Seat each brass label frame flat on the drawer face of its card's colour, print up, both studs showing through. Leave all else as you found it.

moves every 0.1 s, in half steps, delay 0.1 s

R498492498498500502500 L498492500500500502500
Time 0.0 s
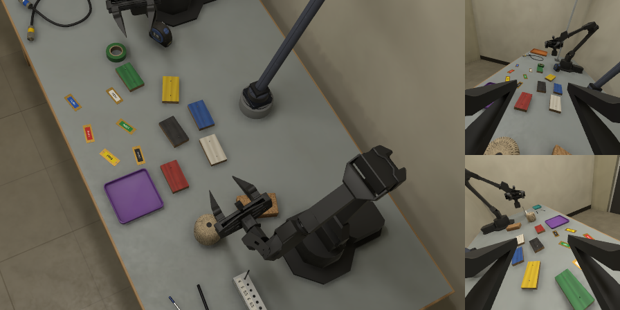C562 R466850526517517403403517486066 L526845408440508579576476560066

R498492498498500504500
R497492494499496512500
R493494487499488528500
R488496477499478550500
R481500466498466570500
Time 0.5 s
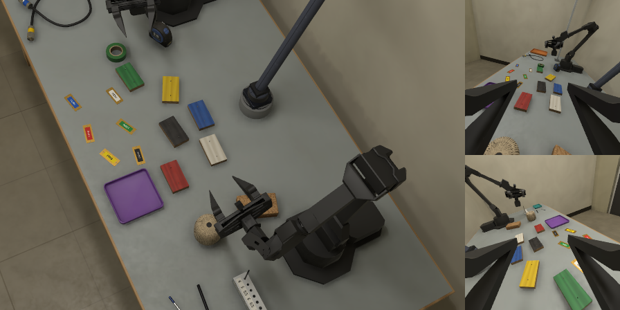C562 R466850526518519404402512484066 L526845408440508579576475560066

R478504458496454590500
R470512453494442608500
R463520448491430622500
R455532444486416633500
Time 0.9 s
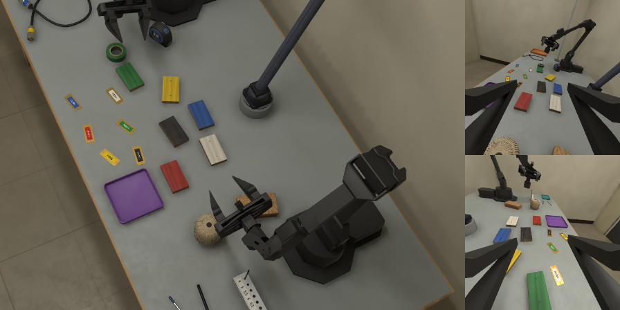C562 R463852520529529409413467462066 L526845408440508579576475560066

R445542441483404639500
R437554440479392643500
R429564441475384640500
R421572443473376636500
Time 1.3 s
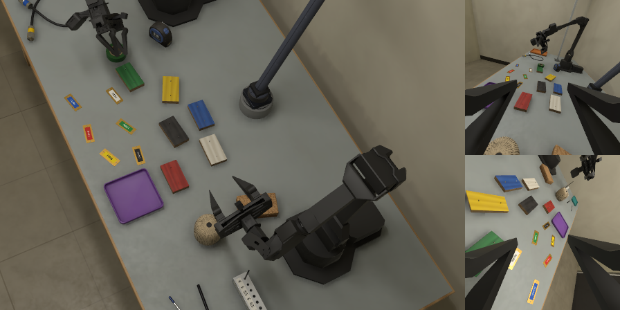C562 R454859512541551424489420441066 L526845408440508579576476560066

R417576444474372628500
R415576446477370618500
R414574448480374607500
R418568452483380593500
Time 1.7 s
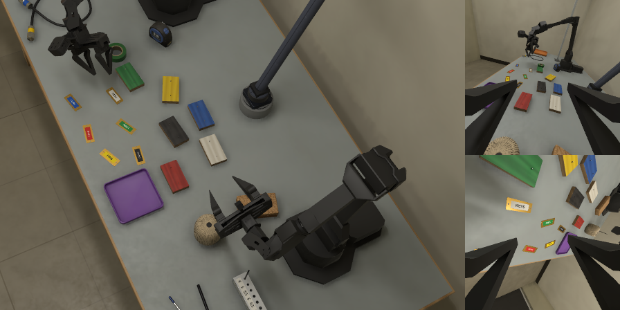C562 R442873503541573446578441480066 L526845408440508579576476560066

R424562457487390579500
R433550462490404565500
R443538467493420554500
R456526472496440540500
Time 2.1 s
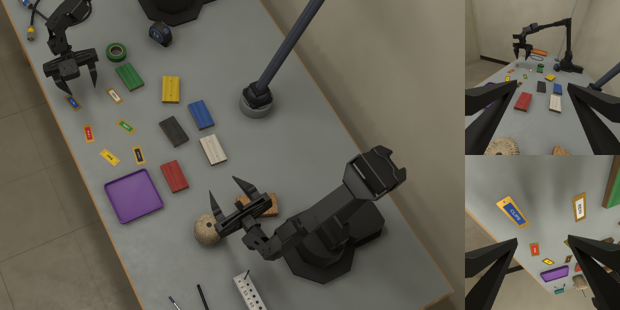C562 R430885497532588464590485542066 L526845408440508579576476560066

R470512479498460526500
R481500486497478516500
hold
hold
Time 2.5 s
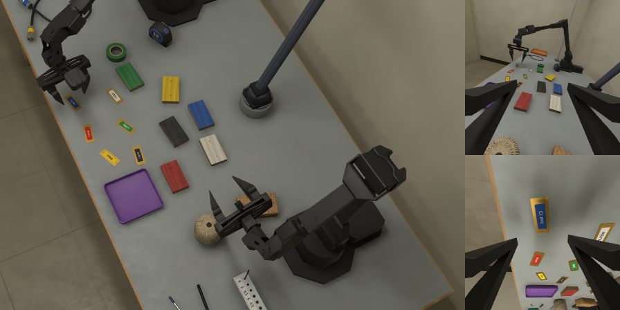C562 R424891494525592471576499565066 L526845408440508579576476560066

hold
R499502492498500502469
R503518492498500500500
R505530492
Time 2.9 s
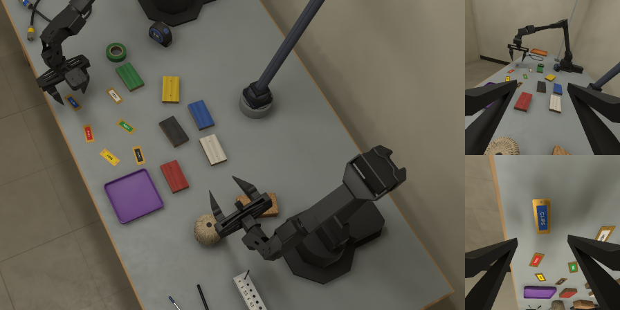C562 R424891494525593472575500566062 L526845408440508579576476560066

R507536493496500498500
R505530492496500500500
R503522494
R501514494
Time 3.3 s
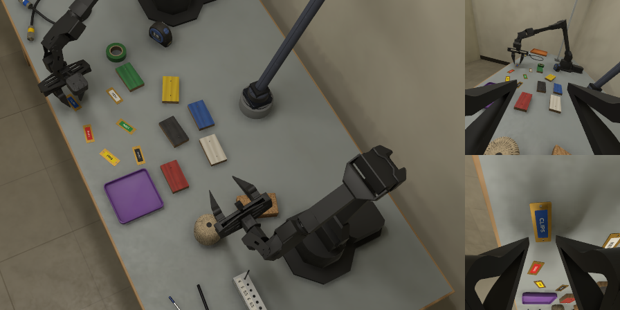C562 R425897494526592471575499566035 L526845408440508579576476560066

R500510496
hold
R502504496498500500487
hold
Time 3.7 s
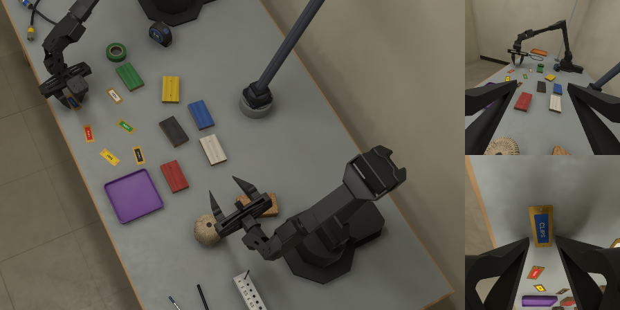C562 R424899494526592471575500566034 L526845408440508580576476560066

hold
R502504496
R502504498500498502495
hold
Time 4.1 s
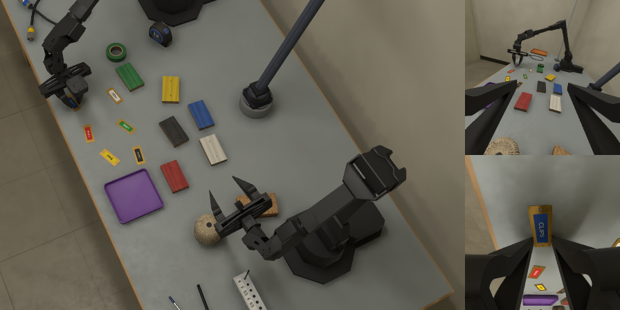C562 R424899494526592470575500566024 L526845408440508579576476560066

R500504498
R489502491500504502500
R474498482500510504500
R458498472500516504500
R451498467500520502500
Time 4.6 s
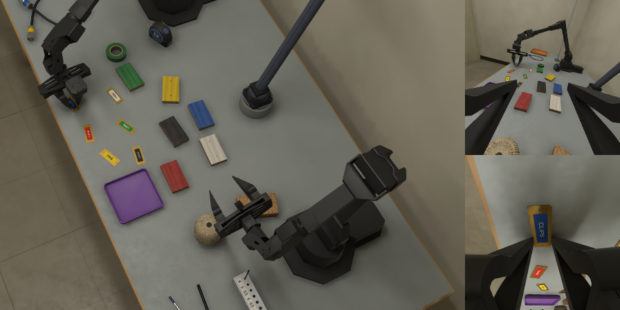C562 R423899493525592469577500564023 L526845408440508580576476560066

R447498465500522500500
R447498465502524500500
R456496472500518500500
R468494479500512500510
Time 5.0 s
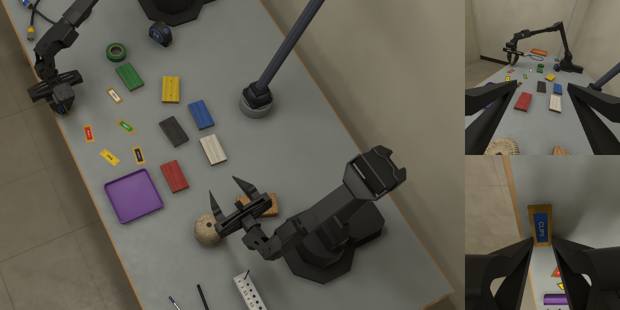C562 R416899487521592467584500554023 L526845408440508580576476560066

R481494488500504498500
R489494493503502494500
R494494497503500494500
hold
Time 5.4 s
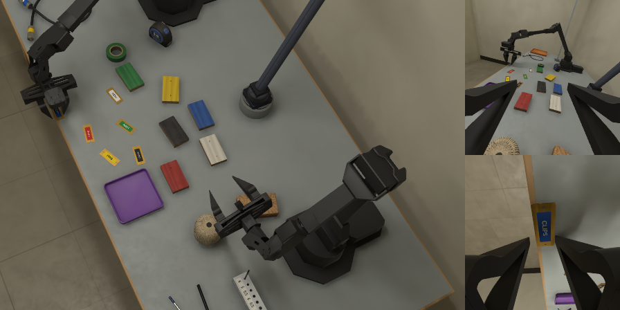C562 R413899485521592467587498549033 L526845408440508580576476560066

R494494497500500498492
hold
hold
hold
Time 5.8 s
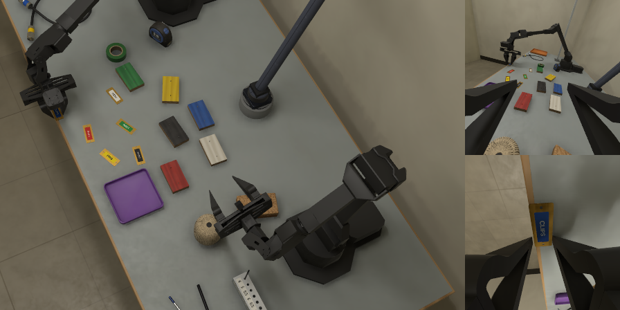C562 R413899485523592468587495549025 L526845408440508580576476560066

hold
R494494499498500502496
hold
R494494497500500498494
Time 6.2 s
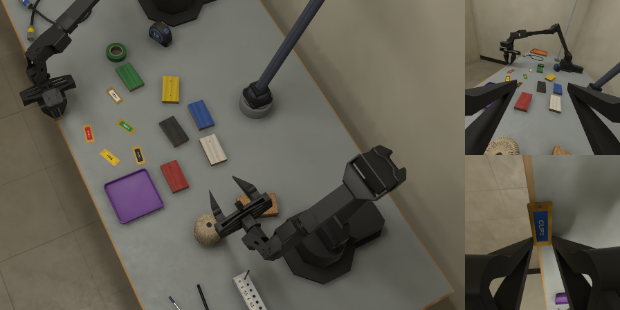C562 R413899484523592468587495549024 L526845408440508580576476560066

R494498495505500488500
R499492494
R504478498498500502500
R516466501493500513500
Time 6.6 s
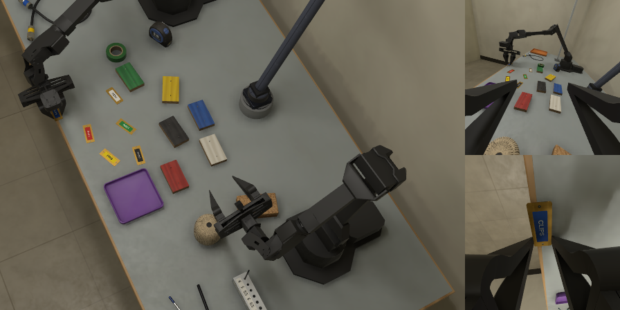C562 R413899484527591470586490549023 L526845408440508580576476560066

R531456507490500519500
R550444507490500517505
R576432505
R591424496
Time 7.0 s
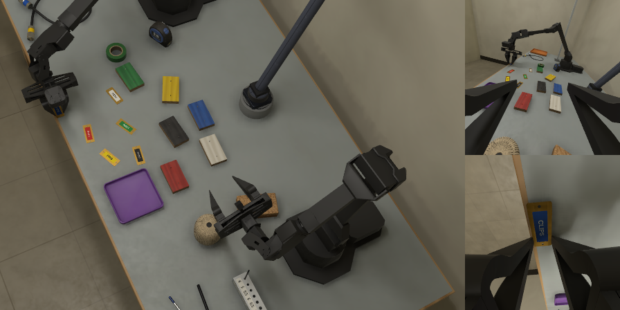C562 R415899487522592469588496548023 L526845408440508580576476560066

R600424499493500507500
R610432500493502505500
R621442497
R627450496494502503500
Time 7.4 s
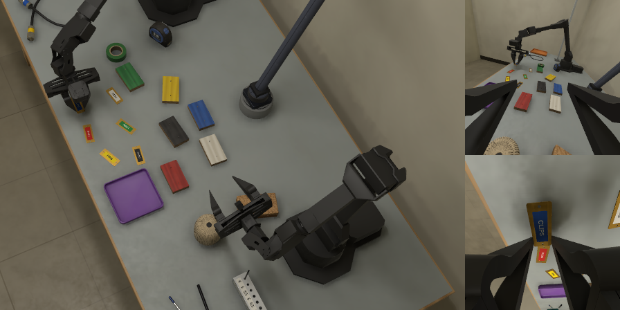C562 R431892488520593469588497548023 L526845408440508580576476560066

R629456496
R629460498494502503500
R631462498
R631466498496500504500
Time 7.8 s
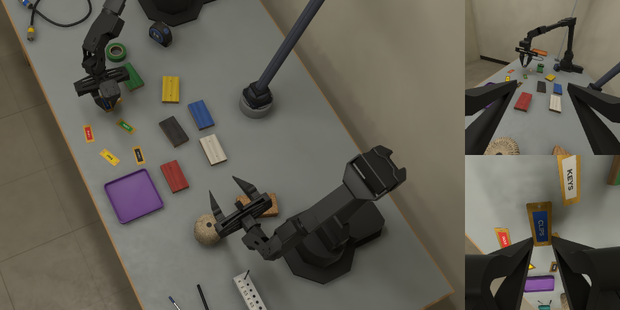C562 R452889488520593469589496546023 L526845408440508580576476560066

R633468500496500504500
R633470500
R633472500494500503500
R629474500
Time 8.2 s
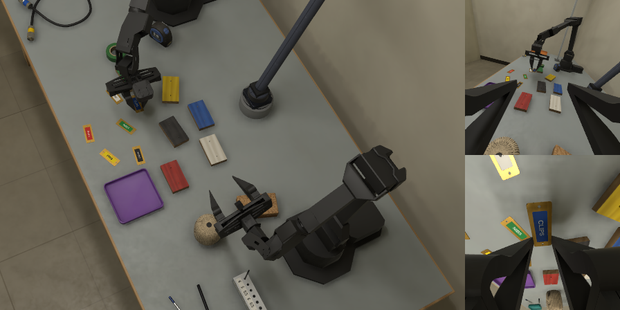C562 R474888489520593470589496545023 L526845408440508580576476560066

R621476499494500501500
R612484500494500501500
R604492500496500502500
R595496497496500502500
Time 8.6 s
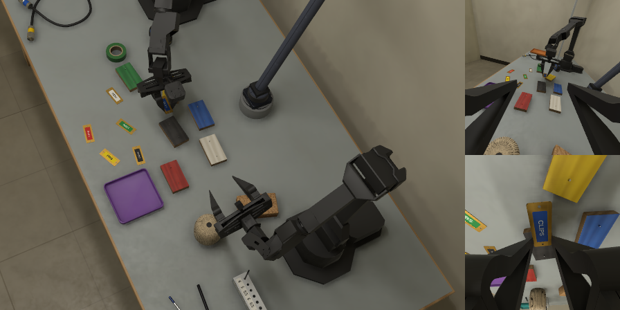C562 R494889489519594471590496544023 L526845408440508580576476560066

R587490490
R578492487494500501500
R568496486
R555502489494500501500
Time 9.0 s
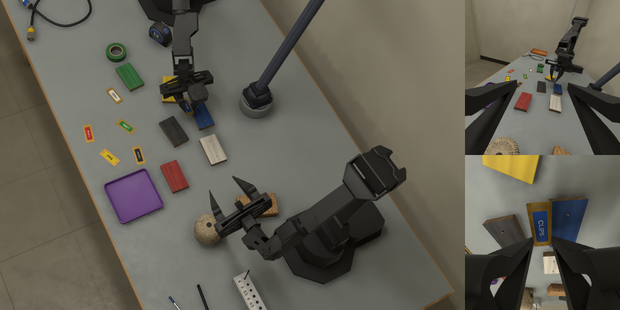C562 R509890490518594471590496544023 L526845408440508580576476560066

R540512498498500500500
R526518500500500500500
R514518501
R506514503500500500500
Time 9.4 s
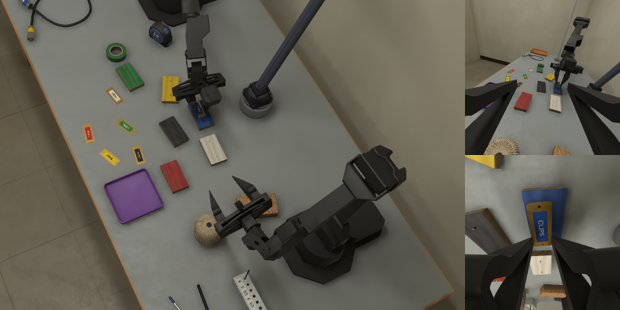C562 R516892490518594471590496543023 L526845408440508580576476560066

hold
hold
hold
hold
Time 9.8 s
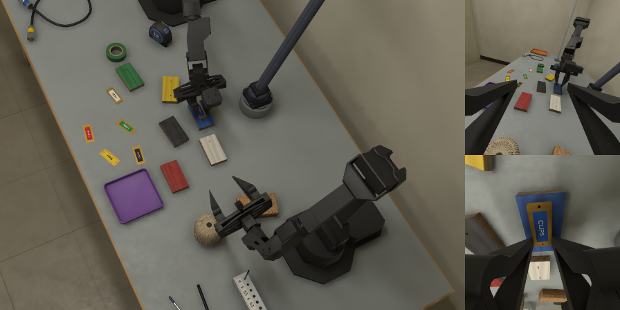C562 R517895490518594472590496543023 L526845408440508580576476560066

R503480492494500499500
R503470488492500499500
R506472482
R510478479494502497500
R512480475
R514484479
R512488483
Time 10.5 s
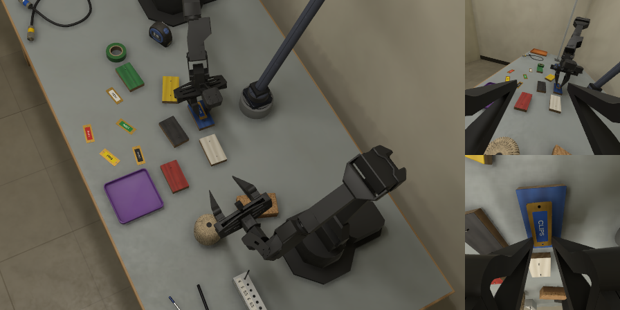C562 R517894489518594471590496543023 L526845408440508580576476560066

R509486487
hold
hold
R505492490
R505498492
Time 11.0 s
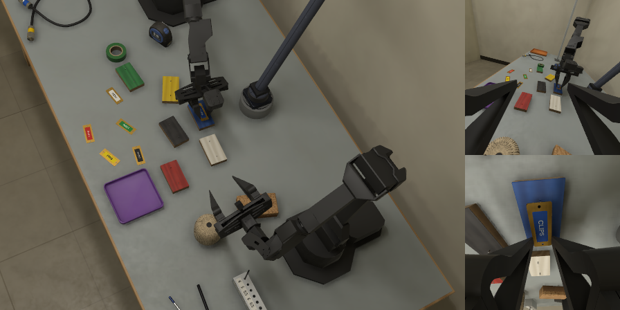C562 R518894488518594471590496542023 L526845408440508580576476560066

R505500492498498500500
R507502495
R506504497500498500500
R506506497500500498500
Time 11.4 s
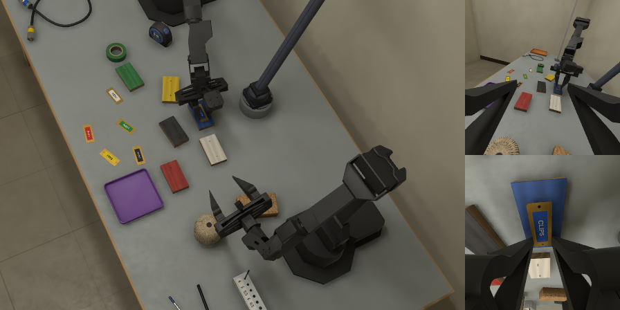C562 R518895488518594471590496543023 L526845408440508580576476560066

hold
hold
R505496494498500500500
hold
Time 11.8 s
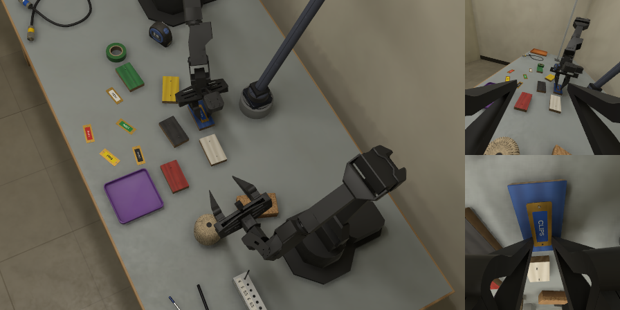C562 R518896488518594472590495543023 L526845408440508580576476560066

hold
R503496494498500500510
R505496494498500500505
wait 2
R503490492
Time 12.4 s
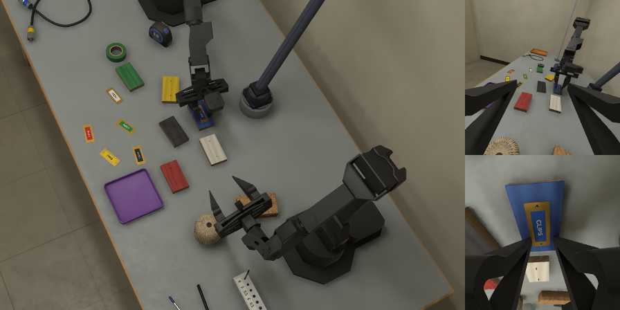C562 R519897488518594472590496543028 L526845408440508580576476560066

R503460484490500497500
R500428476482500496507
R481410468480502496500
R455404464480504496500
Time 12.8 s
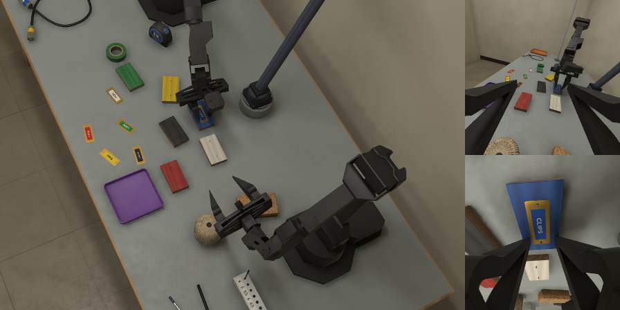C562 R519895488518594471590496543035 L526845408440508580576476560066

R421426465484506497500
R395448464
R379462463488508495500
R373468462488508495500
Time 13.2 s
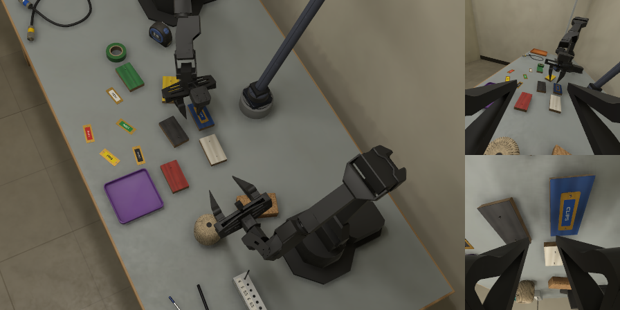C562 R507888484519592466590497542035 L526845408440508580576476560066

R371476462488508495500
R373482462490508497500
R375488460490508497500
R375488460490508497500
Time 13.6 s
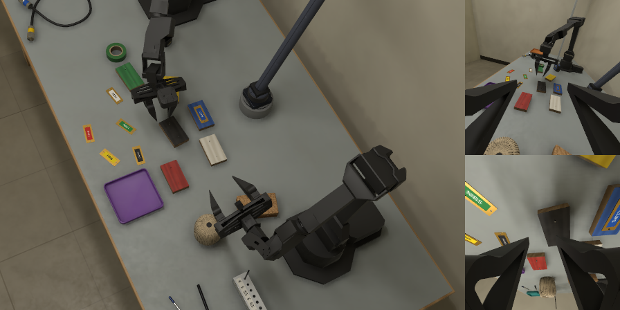C562 R486886479519591462592497540035 L526845408440508580576476560066

R375490460490508497500
R375490464490508497500
R381492467490506497500
R387492467490506497500
